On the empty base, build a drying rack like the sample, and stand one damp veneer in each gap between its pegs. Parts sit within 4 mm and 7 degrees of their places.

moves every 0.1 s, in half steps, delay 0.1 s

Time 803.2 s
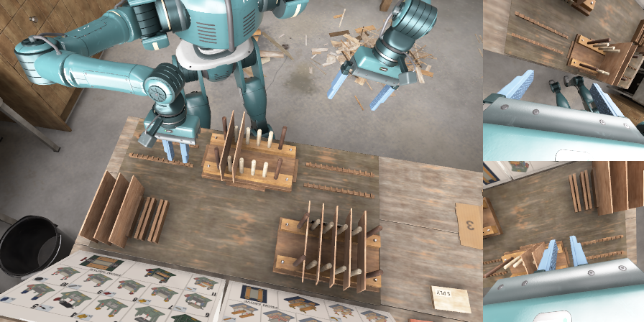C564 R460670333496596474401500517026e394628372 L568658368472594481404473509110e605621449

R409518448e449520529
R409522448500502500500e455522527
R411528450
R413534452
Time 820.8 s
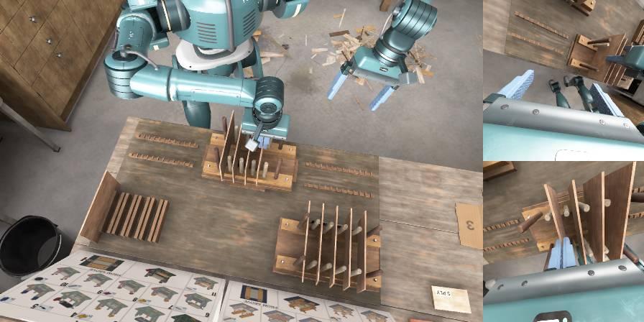C564 R516686353500600500402500518002e441629363 L568658367472594481404473509110e605621449

R500510502500500500510
R500506500500500500507
hold
hold
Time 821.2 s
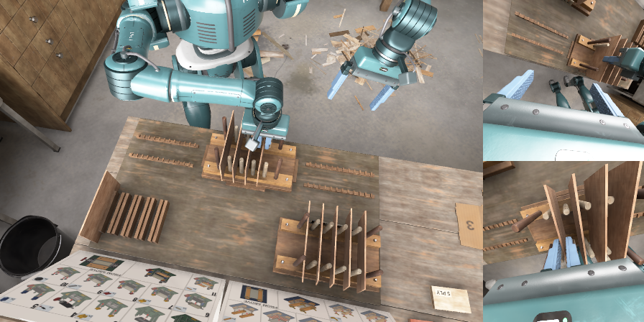C564 R516688354501600499402501518009e441629363 L568658367472594481404473509110e605621449

R500500500
hold
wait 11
R500500500500500500508
hold
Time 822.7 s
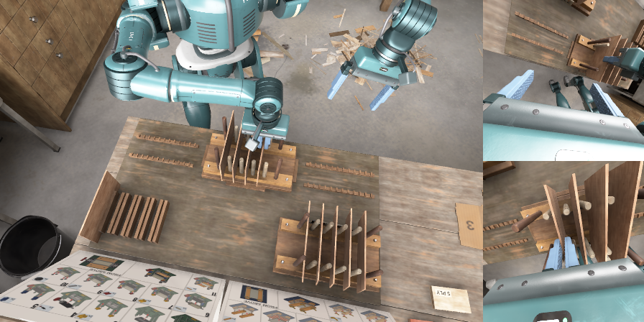C564 R516688354501600499402501518008e441629363 L568658368472594481404473509110e605621449

hold
hold
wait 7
R500478500e502484506
R498456500500500500510e500476508
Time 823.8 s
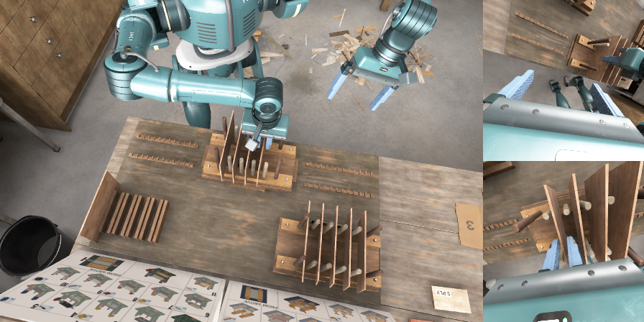C564 R516688354501600499402501518016e441629363 L568658367472594481404473509110e605621449

R492438496e494470510
R478434491
R448446481498500500500
R419462472496500502500
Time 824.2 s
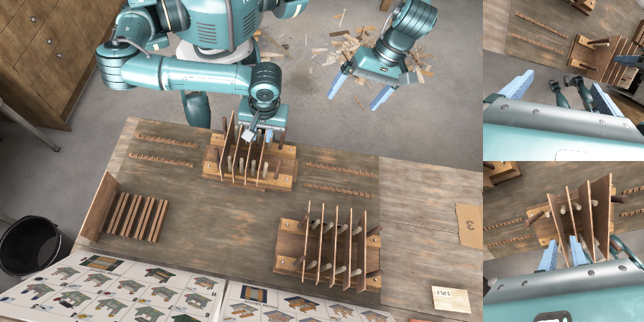C564 R513675353501600499402501518026e439623364 L568658368472594481404473509110e605621449

R399478466496500502500
R397486466494500502500
R397494466492500502500e412500512
R397496466492500504500e412502518
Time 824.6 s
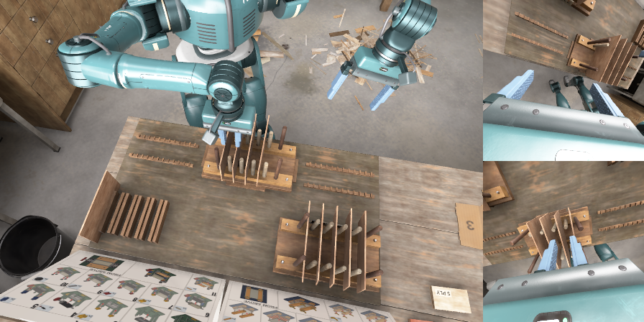C564 R492670346500600494402501518026e421622365 L568658367472594481404473509110e605621449

R395498466492500502500e413508522
R395502466492500502500e417514524
R395506464492500504500e421518526
R395506464492500504500e425522530
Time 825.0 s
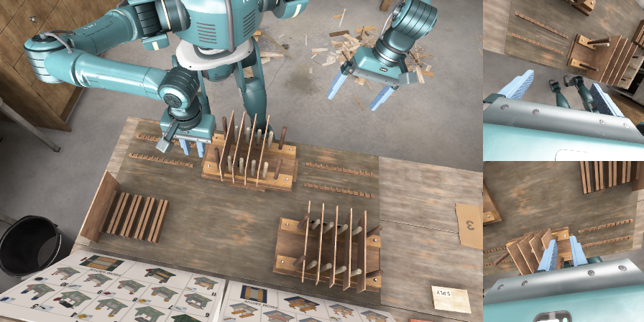C564 R470670338499599488402501518026e402624370 L568658367472594481404473509110e605621449

R397508466494500502500e429524532
R397510466492500502500
R397512466492500504500
R397516466492500504500
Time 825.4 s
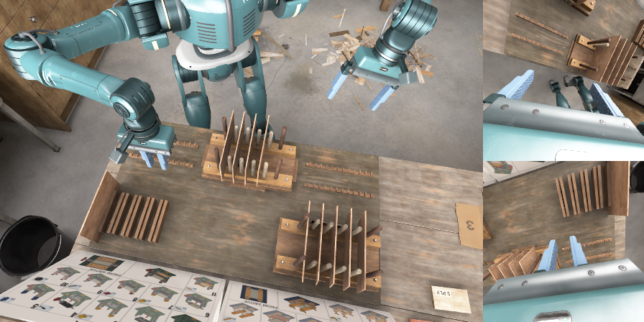C564 R447672330498598482402501517026e386629376 L568658367472594481404473509110e605621449

R397518464492500502500
R399520464492500502500
R399524466492502502500
R399528468494502502500
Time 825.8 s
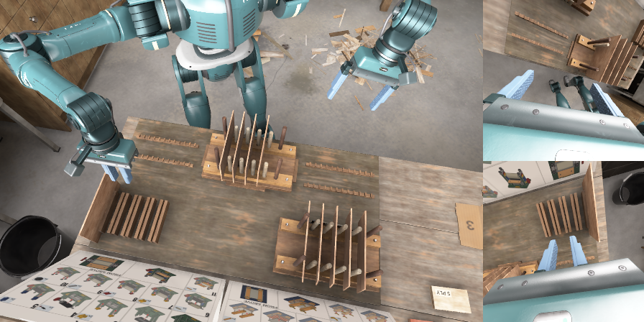C564 R426676322497597477402501517026e374636384 L568658368472594481404473509110e605621449

R407536470496500502500
R419542474
R442540481
R468534489
